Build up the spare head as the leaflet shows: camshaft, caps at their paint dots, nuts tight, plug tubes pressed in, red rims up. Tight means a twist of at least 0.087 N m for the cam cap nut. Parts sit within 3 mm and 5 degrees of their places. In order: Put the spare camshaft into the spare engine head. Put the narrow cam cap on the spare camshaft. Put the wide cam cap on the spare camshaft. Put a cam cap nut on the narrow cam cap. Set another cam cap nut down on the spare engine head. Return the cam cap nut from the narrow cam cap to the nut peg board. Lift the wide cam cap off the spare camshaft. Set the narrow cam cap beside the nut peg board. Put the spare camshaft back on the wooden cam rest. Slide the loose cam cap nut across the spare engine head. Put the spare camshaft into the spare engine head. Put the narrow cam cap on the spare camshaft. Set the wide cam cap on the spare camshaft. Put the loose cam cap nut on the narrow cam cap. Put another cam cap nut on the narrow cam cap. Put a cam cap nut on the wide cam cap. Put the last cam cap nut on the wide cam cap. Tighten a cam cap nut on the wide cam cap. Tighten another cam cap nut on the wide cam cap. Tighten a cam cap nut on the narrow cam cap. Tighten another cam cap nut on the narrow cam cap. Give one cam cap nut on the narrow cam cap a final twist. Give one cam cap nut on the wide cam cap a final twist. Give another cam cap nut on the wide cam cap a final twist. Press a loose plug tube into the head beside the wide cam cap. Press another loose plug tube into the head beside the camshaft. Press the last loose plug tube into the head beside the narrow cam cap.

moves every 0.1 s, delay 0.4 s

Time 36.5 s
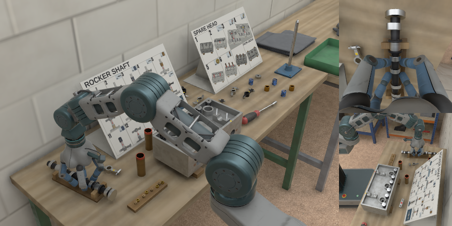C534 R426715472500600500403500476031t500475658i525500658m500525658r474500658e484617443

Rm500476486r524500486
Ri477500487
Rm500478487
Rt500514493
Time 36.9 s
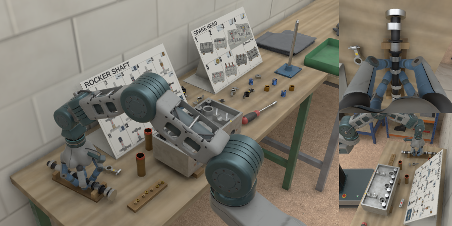C534 R426716472500600500403500476026t500477657i522500657m500522657r477500657e484617443

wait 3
R500497500
R499495500
hold
Rt500516492i475500485m500475486r525500485
Rt500518490i471500482m500472483r528500482
Rt500520489i468500480m500469481r531500480
R501492500i468500479m500469480r532500480
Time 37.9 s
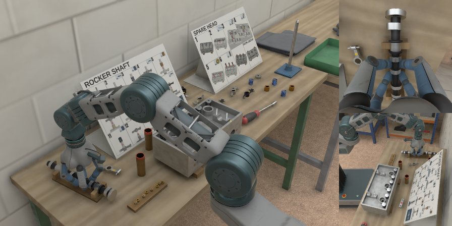C534 R426715472500600500403500476025t500478656i522500657m500522657r478500657e483618443

R501480500e508493500
R502467499500501501500
R509452499500503501500
R518449498500506500500
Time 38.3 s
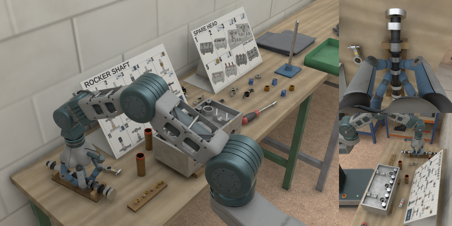C534 R426715472500600500403500476024t500479656i521500657m500522657r479500657e484617443

R532457498500511500500
R543468497500515500500
R549474497500516500500
R551477496500517500500
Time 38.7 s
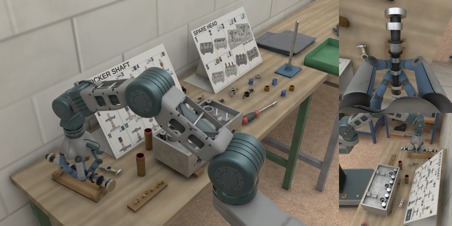C534 R430698472500600500402500481024t500479656i521500656m500522657r479500657e490608441

R552480497500518500500
R552481499500519500500
R552483501500521499500
R551485504500522499500
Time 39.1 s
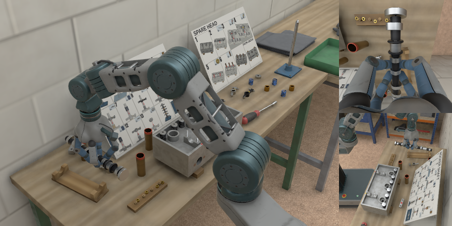C534 R446689471500600500400500500024t500479656i521500656m500522657r479500657e508595439

R548487506501522500500
R546489508501522500500
R543491510500522499500
R541493512500522499500
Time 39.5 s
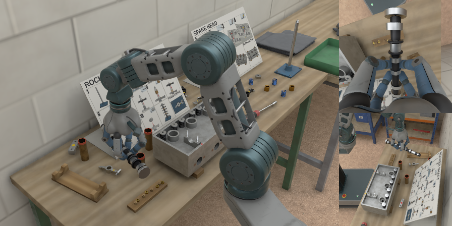C534 R471682472500600500406500533024t500479656i521500656m500522657r479500657e526587435

R539494514501522500500
R538494517501522500500m500468480r531500480
R537494520501521500500
R535495524501521500500e515501506
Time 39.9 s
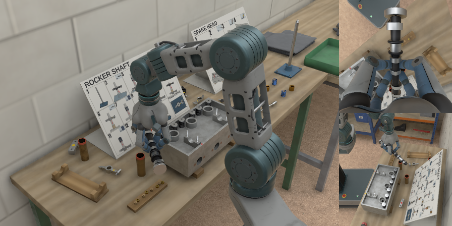C534 R487679476501600501419500559024t500479656i521500656m500522657r479500657e538584433

R535495528501522500500e513502510
R534496532501522500500
R532497536501522499500
R530497538502521499500
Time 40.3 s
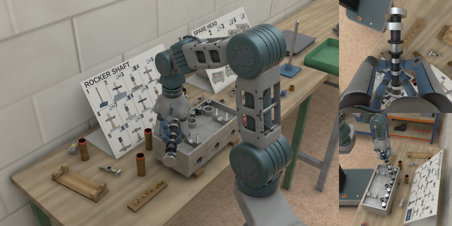C534 R503678484501600501442499581024t500479656i521500656m500522657r479500657e546583434

R529497538502520500500
R525500533502517500500t500518491m501468479
R515505521501511500500
R506508509501505500500
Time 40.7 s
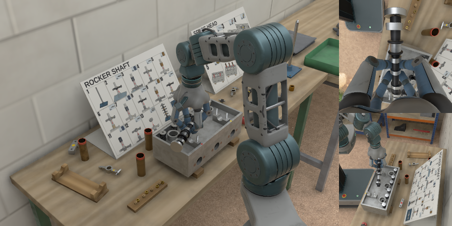C534 R517678499501600501471499596023t500479655i521500656m500522657r479500657e548585441

hold
hold
R500496499
hold
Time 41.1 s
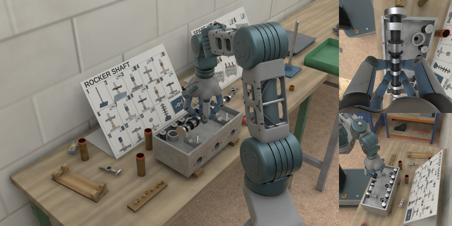C534 R525680512501600501493499600023t500479656i521500656m500522657r479500657e548587448

hold
hold
R500497499
R500498499
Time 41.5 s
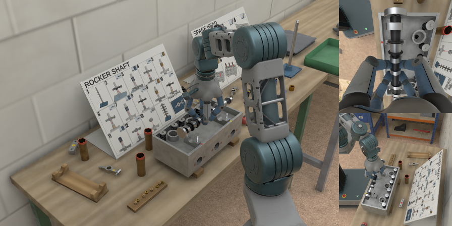C534 R526682512501600502493498600023t500479656i521500656m500522657r479500657e549587448

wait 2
R500500499502500500500
R500503499504500501500
R500504499505501501500
R501504499505501502500
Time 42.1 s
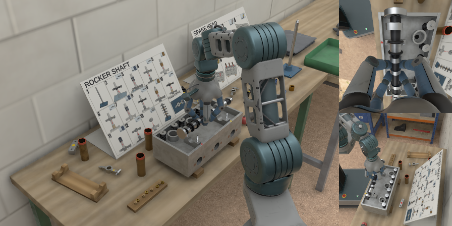C534 R526682512501600502493498600023t500479656i521500656m500522657r479500657e548587448

R501507498
R501511499502500501500
R500513499
R500512499
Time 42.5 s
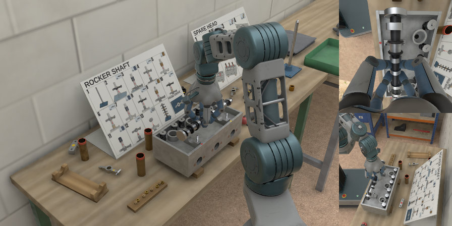C534 R525685512499600508494492599023t500479656i521500656m500522657r479500657e549587447

R500509499
R500506499
R500505500
R500504499
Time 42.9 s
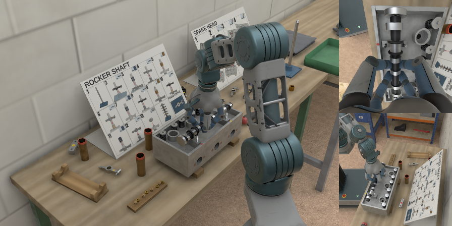C534 R526691512498600509494491599023t500479656i521500656m500522657r479500657e549587449

R500501499
R500498499
hold
Rt500517492m501468479
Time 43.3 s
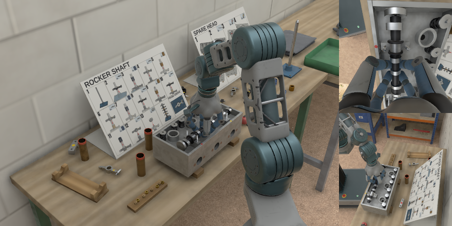C534 R526695512498600509494491599023t500479656i521500656m500522657r479500657e548588451

R500497499
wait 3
R500500500t500514493i473500484m501472483r527500483
Rt500506497i488500494m500487494r512500494
Rt500499500i501500500m500501500r499500500
Rt500497500i503500500m500503500r497500500
